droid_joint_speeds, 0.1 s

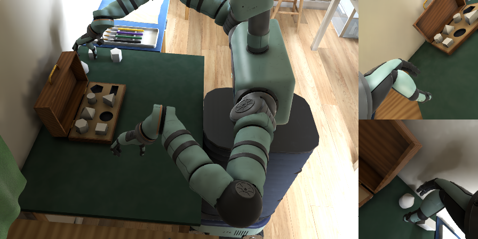R joints 110 52 -114 69 -103 44 -140, 707 -234 903, 0 0 -100, 100 -4 0, 63, tips 13 1 105, 18 77 105, 3 77 105. L joints 65 100 -48 140 88 -77 89, 435 281 963, 0 0 -100, -100 1 0, 55, tips 12 -6 105, 18 -73 106, 3 -73 105. Torso joints 187. Base. Camera 299 790 1728, -1 -65 -76, -100 -5 5

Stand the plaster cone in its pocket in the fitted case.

[-0.30, -0.31, 0.17, -0.70, 0.32, -0.04, -0.52, 0.22, 0.000, 0.000, 0.000, 0.000, 0.000, 0.000, 0.000, 0.000, 0.000, 0.00, 0.01, 0.00, 0.01, 0.00, 0.00, 0.00, 0.31, 0.000, 0.000, 0.000, 0.000, 0.000, 0.000, 0.000, 0.000, 0.000, 0.000, 0.000, 0.000, 0.00]
